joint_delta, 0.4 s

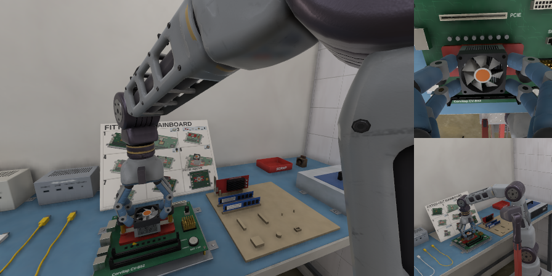R joints -25 5 105 0 70 115, 722 186 75, 0 0 -100, -1 -100 0, 56, tips 19 -37 146, 18 36 146, -18 36 146, -18 -36 146. Torso joints 168. Base. Head -19 12. Camera 336 160 343, 92 -32 -21, -32 -95 0

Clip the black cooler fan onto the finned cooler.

R500496485501519499507t500495501i500506500m500506500r500495500 B500500500 E500500
